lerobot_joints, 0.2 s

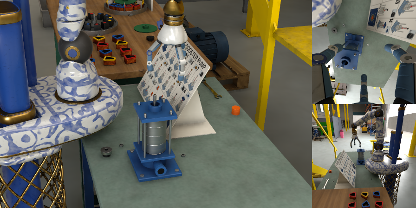R joints 32 -3 -12 121 -2 63 -8, 286 -227 297, -2 0 -100, 82 -58 -2, 112, tips 0 -64 147, 55 31 147, -57 33 147. Torso joints 570. Base. Camera -505 -1480 958, 45 76 -47, 87 -50 2
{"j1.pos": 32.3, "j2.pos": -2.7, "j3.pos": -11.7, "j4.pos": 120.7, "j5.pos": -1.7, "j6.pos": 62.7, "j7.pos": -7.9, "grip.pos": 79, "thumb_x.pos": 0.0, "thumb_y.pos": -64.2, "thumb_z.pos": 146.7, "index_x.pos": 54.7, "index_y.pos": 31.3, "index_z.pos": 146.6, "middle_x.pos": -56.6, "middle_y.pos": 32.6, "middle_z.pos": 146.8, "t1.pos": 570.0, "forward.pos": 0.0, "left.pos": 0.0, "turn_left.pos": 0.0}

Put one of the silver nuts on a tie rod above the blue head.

{"j1.pos": 28.2, "j2.pos": -0.7, "j3.pos": -7.8, "j4.pos": 118.0, "j5.pos": -0.4, "j6.pos": 63.4, "j7.pos": -4.1, "grip.pos": 66, "thumb_x.pos": 0.0, "thumb_y.pos": -57.2, "thumb_z.pos": 146.7, "index_x.pos": 43.7, "index_y.pos": 25.3, "index_z.pos": 146.6, "middle_x.pos": -46.6, "middle_y.pos": 26.6, "middle_z.pos": 146.8, "t1.pos": 570.0, "forward.pos": -0.1, "left.pos": 0.1, "turn_left.pos": 0.0}
